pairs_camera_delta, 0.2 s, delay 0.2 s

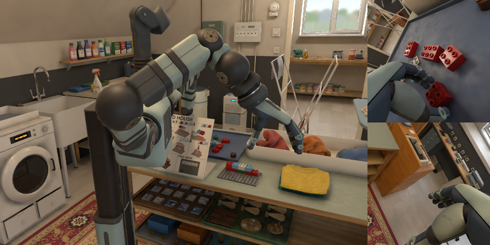R 202 53 650, 2 95 31, 99 2 -12, 81, tips 13 -10 103, 18 89 104, 3 90 105, -11 90 102. L 125 147 1706, 1 95 32, -78 21 -60, 44, tips 13 -11 104, 20 -68 105, 5 -68 105, -8 -33 55. Base. Camera 701, -2 -95 -31

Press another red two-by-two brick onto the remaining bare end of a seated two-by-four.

R: position x=+0 y=+0 z=+0 rotation rx=+0.0 ry=+0.0 rz=+0.0 | L: position x=+0 y=+0 z=+0 grip=-10 thumb thumb_x=+0 thumb_y=-5 thumb_z=+0 index index_x=+0 index_y=+5 index_z=+0 middle middle_x=+0 middle_y=+5 middle_z=+0 ring ring_x=+0 ring_y=+0 ring_z=+0 | base forward=+0 left=+0 turn_left=+0.0
